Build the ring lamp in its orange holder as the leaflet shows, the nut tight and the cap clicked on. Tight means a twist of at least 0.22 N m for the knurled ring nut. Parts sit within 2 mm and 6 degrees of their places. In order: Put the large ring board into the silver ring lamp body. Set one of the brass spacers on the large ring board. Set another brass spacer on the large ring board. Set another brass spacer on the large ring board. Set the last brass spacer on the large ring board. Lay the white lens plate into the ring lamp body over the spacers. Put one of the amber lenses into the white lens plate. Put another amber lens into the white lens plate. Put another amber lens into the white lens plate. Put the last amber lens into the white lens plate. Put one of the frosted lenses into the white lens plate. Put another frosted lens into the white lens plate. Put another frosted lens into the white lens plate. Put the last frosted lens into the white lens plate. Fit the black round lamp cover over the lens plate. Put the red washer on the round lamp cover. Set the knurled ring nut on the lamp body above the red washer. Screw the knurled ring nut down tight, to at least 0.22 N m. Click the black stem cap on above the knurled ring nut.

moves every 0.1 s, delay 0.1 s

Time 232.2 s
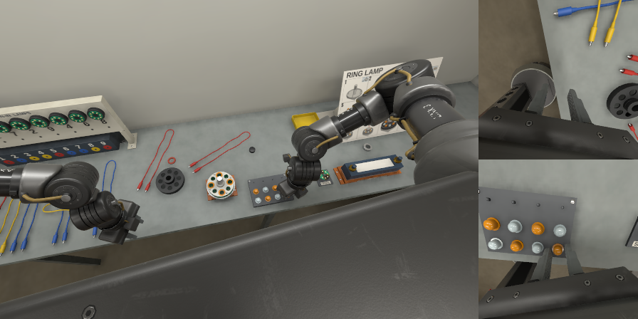C560 R545683317500600500587500550026e592579340 L416672283500600500520500598038e364569280 E485560

hold
hold
R500498499
R500492499
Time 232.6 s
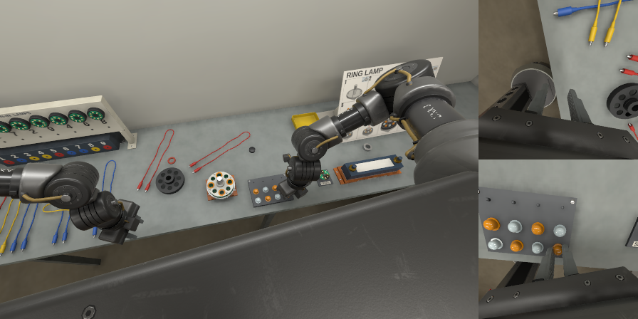C560 R545683317500600500586500550016e592579340 L416672283500600500520500598038e364569280 E485560

R500484500500500500496
R499475500500501500500
R496469500
R489473500500503500500
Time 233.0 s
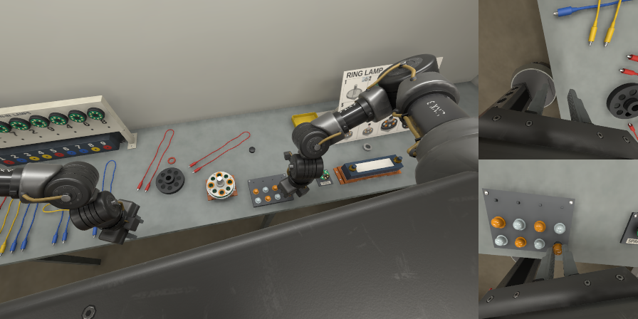C560 R545676316500600500587500550016e592573342 L416672283500600500520500598038e364569280 E485560

R480482500499505499500
R470490500499507499500
R460492501500507500500e452494513
R451493500500507500500
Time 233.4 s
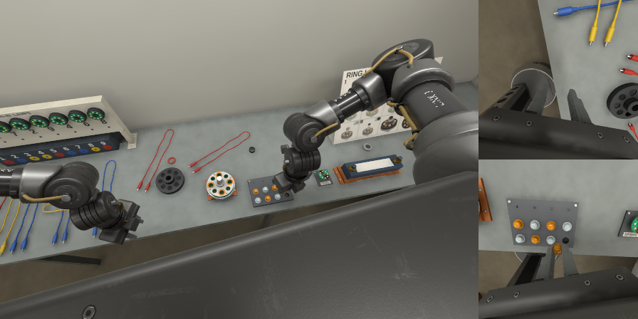C560 R537669317500600500590500544016e579570346 L416672283500600500520500598038e363569280 E485560

R444494500500506500500
R440496499500506500500
R439497500500507500500
R439499500500507500500
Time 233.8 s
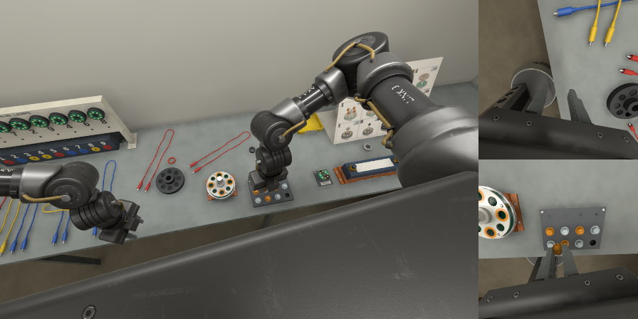C560 R515667316500600500593500536016e556570348 L416672283500600500520500598038e364569280 E485560

R441501500500507501500
R447502500501506501500
R453503500501507501500e458502490
R464503500500507500500
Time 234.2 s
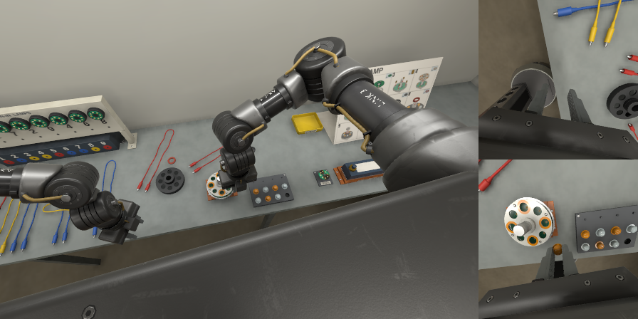C560 R493667316500600500596500527016e537571345 L416672283500600500520500598038e364569280 E485560

R473503500500506500500
R484503500500504500500
R492503500
R498502500500501500500
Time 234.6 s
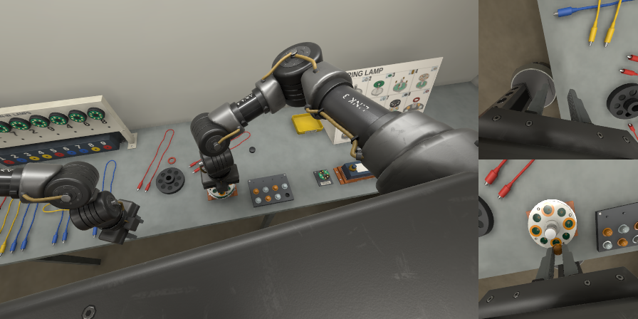C560 R484669316500600500598500520016e531572343 L416672283500600500520500598038e364569280 E485560

hold
R500500500
hold
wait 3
R500505500
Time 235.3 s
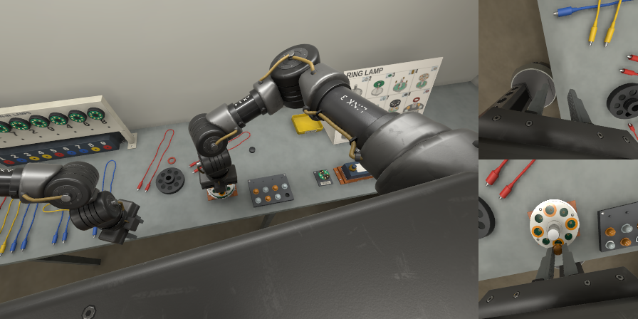C560 R483669316500600500598500519016e530572343 L416672283500600500520500598038e364569280 E485560

R500510499
R501514499
R501512499
R500510500
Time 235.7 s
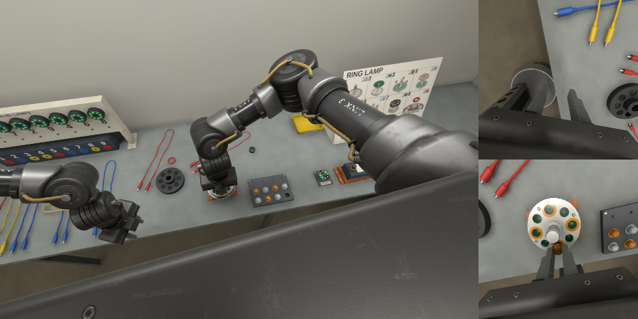C560 R483673316501600500598500519016e530575342 L416672283500600500520500598038e364569280 E485560

R500508500
hold
hold
hold
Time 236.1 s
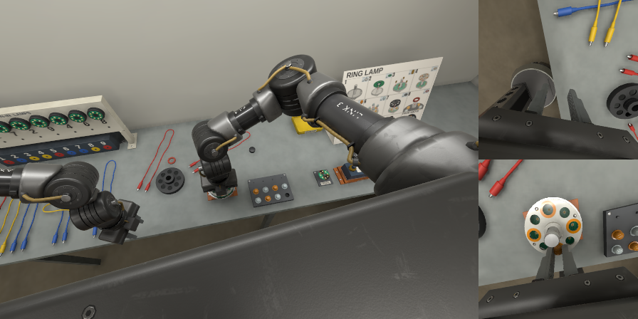C560 R483676316500600500598500520016e530577341 L416672283500600500520500598038e364569280 E485560

R500500500500500500510
R500500500500500500505
hold
hold
hold
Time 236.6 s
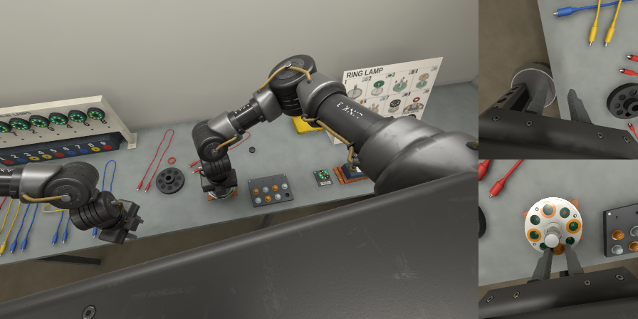C560 R483676316500600500598500520026e530577341 L416672283500600500520500598038e364569280 E485560

hold
hold
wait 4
R500498500
R500495500
